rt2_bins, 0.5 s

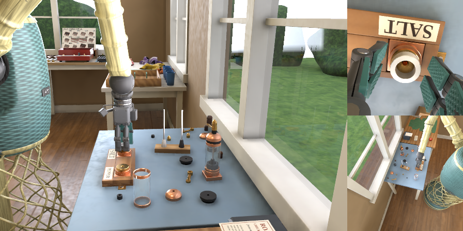R 493 -43 863, 0 0 -100, 1 100 0, 59. Base. Camera 711 -1111 1310, -3 95 -30, 100 4 1

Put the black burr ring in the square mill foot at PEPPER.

0 136 132 160 128 128 128 120 128 128 128
